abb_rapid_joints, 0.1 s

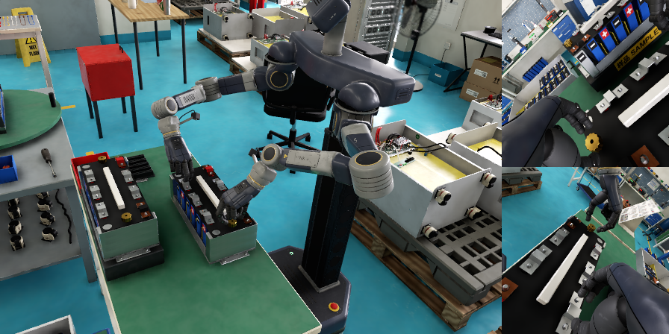R joints 36 71 -78 74 100 -77 -60, 509 -95 160, -2 0 -100, -4 100 1, 29, tips 15 24 125, 23 68 125, 6 69 125, -10 40 66, -22 39 60. L joints 55 92 -110 122 40 -59 80, 447 169 153, 3 0 -100, -100 9 -3, 35, tips 15 -22 124, 24 -72 125, 6 -72 125, -10 -41 63, -22 -39 59. Torso joints 611. Base. Camera 869 1010 962, -41 -73 -55, -89 46 6
T_ROB_R: MoveAbsJ [36.4,70.7,-77.5,74.4,100.2,-76.9,-59.7], vmax, fine, tool0;
T_ROB_R: g_MoveTo 29.4;
T_ROB_R: Set_thumb [14.9,24.3,124.7];
T_ROB_R: Set_index [23.5,68.4,125.2];
T_ROB_R: Set_middle [6.5,68.9,125.4];
T_ROB_R: Set_ring [-9.9,39.9,65.9];
T_ROB_R: Set_little [-21.7,38.8,59.9];
T_ROB_L: MoveAbsJ [54.8,92.1,-110.3,121.6,40.3,-58.9,80.1], vmax, fine, tool0;
T_ROB_L: g_MoveTo 35.0;
T_ROB_L: Set_thumb [14.6,-22.1,124.0];
T_ROB_L: Set_index [23.9,-71.9,125.1];
T_ROB_L: Set_middle [5.8,-72.2,125.4];
T_ROB_L: Set_ring [-9.6,-40.7,63.3];
T_ROB_L: Set_little [-21.6,-39.2,58.7];
Set_torso [610.9];
Set_base [0.0,0.0,0.0];

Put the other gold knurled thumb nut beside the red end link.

T_ROB_R: MoveAbsJ [36.4,70.6,-77.6,74.3,100.1,-76.9,-59.8], vmax, fine, tool0;
T_ROB_R: g_MoveTo 29.3;
T_ROB_R: Set_thumb [14.8,24.2,124.6];
T_ROB_R: Set_index [23.5,68.3,125.2];
T_ROB_R: Set_middle [6.5,69.0,125.4];
T_ROB_R: Set_ring [-10.0,40.0,65.7];
T_ROB_R: Set_little [-21.5,38.7,60.0];
T_ROB_L: MoveAbsJ [55.0,94.0,-108.8,122.2,42.8,-59.1,79.6], vmax, fine, tool0;
T_ROB_L: g_MoveTo 35.3;
T_ROB_L: Set_thumb [14.8,-21.9,124.0];
T_ROB_L: Set_index [23.9,-72.1,125.2];
T_ROB_L: Set_middle [5.8,-72.3,125.4];
T_ROB_L: Set_ring [-9.6,-40.9,64.5];
T_ROB_L: Set_little [-21.4,-39.5,59.2];
Set_base [0.0,0.1,0.0];
